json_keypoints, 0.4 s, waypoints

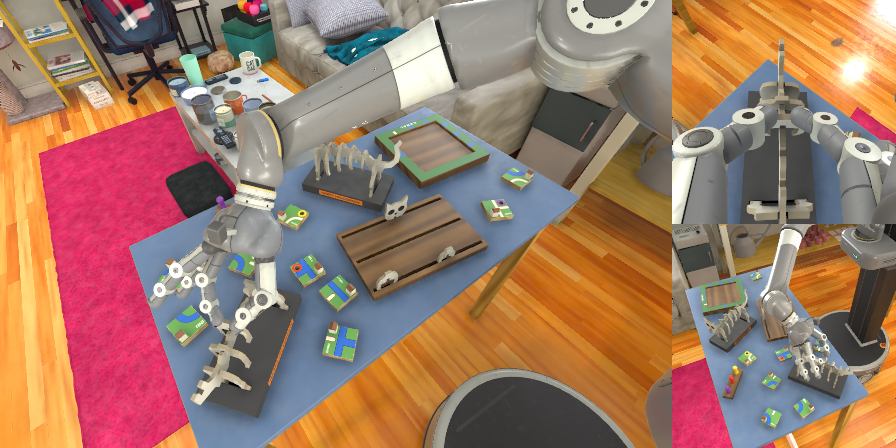R 528 513 168, -49 59 -65, 75 66 4, 11, tips 0 -18 176, 30 107 170, 0 16 179, -30 107 170. Camera 255 455 638, 56 -29 -77, -50 -86 -4
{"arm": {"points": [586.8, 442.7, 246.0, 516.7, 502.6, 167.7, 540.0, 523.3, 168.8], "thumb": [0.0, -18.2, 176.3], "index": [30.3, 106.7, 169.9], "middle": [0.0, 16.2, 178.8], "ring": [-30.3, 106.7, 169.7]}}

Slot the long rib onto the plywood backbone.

{"arm": {"points": [587.0, 443.1, 236.4, 521.1, 506.7, 158.2, 536.1, 520.0, 158.9], "thumb": [0.0, -13.3, 174.4], "index": [30.3, 106.5, 170.0], "middle": [0.0, 9.8, 176.4], "ring": [-30.3, 106.8, 169.6]}}
